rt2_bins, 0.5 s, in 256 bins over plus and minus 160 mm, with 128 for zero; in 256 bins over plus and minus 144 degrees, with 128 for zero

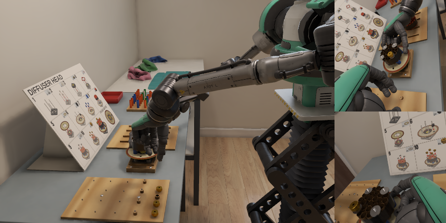R 527 96 878, 1 86 -51, 100 -1 1, 44, tips 18 7 125, 16 88 126, 6 44 72, -10 41 64, -21 39 58. L 466 258 936, 0 1 -100, -57 82 1, 25, tips 15 -27 124, 24 -67 125, 6 -67 125, -10 -40 66, -21 -39 59. Base. Camera 372 929 1296, 9 -94 -34, -100 -8 -2

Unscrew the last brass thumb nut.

0 128 128 128 128 128 128 138 128 128 128 128 128 128 128 128 128 128 128 128 128 128 128 146 76 145 128 128 79 190 128 128 128 128 128 128 128 128 128 128 128 128 128 128 128 128 128 128
